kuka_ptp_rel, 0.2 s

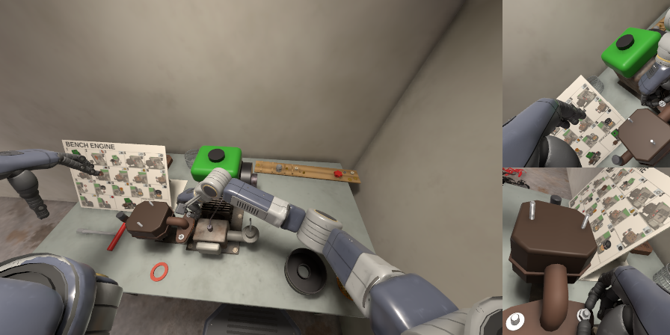R joints -18 52 -58 68 49 -61 13, 384 256 105, -23 11 -97, 48 88 -1, 6, tips 18 31 106, 19 61 107, 6 43 69, -10 40 61, -22 39 55. L joints 102 72 -39 110 95 -107 -7, 298 434 362, 0 0 -100, -99 17 0, 96, tips 15 12 123, 21 -106 124, 4 -106 125, -13 -107 122, -28 -104 102. Torso joints 554. Base. Head 5 47. Camera 112 8 675, 68 5 -73, 8 -100 0

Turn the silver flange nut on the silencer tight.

R: PTP_REL {A1 -3.19, A2 4.70, A3 2.71, A4 -11.50, A5 16.60, A6 -3.80, A7 -27.36}
R: GRIP(3.8)
R: SET_index({index_x -0.9, index_y 0.3, index_z 0.0})
R: SET_middle({middle_x 0.0, middle_y 0.0, middle_z 2.9})
R: SET_ring({ring_x 0.0, ring_y 0.0, ring_z 2.5})
R: SET_little({little_x 0.3, little_y 0.0, little_z 1.9})
